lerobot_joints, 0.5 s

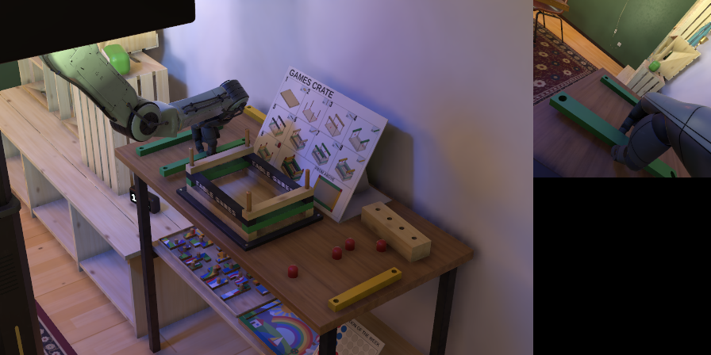R joints -11 29 57 37 -79 -83, 619 233 41, 1 0 -100, 2 100 0, 9, tips 19 35 148, 21 74 150, 8 53 77, -13 50 69. Torso joints 773. Base. Camera -553 -1614 1289, 51 68 -52, 80 -60 0
{"j1.pos": -11.2, "j2.pos": 28.5, "j3.pos": 57.2, "j4.pos": 36.5, "j5.pos": -78.8, "j6.pos": -82.9, "grip.pos": 8, "thumb_x.pos": 19.2, "thumb_y.pos": 35.5, "thumb_z.pos": 148.2, "index_x.pos": 20.9, "index_y.pos": 74.3, "index_z.pos": 150.2, "middle_x.pos": 8.1, "middle_y.pos": 52.7, "middle_z.pos": 77.4, "ring_x.pos": -13.4, "ring_y.pos": 49.8, "ring_z.pos": 69.1, "t1.pos": 773.4, "forward.pos": 0.0, "left.pos": 0.0, "turn_left.pos": 0.0}

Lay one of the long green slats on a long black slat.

{"j1.pos": -9.5, "j2.pos": 25.9, "j3.pos": 78.8, "j4.pos": 34.7, "j5.pos": -90.9, "j6.pos": -66.9, "grip.pos": 0, "thumb_x.pos": 21.5, "thumb_y.pos": 56.9, "thumb_z.pos": 141.3, "index_x.pos": 24.8, "index_y.pos": 51.0, "index_z.pos": 141.6, "middle_x.pos": 8.0, "middle_y.pos": 53.2, "middle_z.pos": 76.4, "ring_x.pos": -13.4, "ring_y.pos": 50.5, "ring_z.pos": 67.5, "t1.pos": 773.4, "forward.pos": -0.1, "left.pos": 0.0, "turn_left.pos": 0.0}
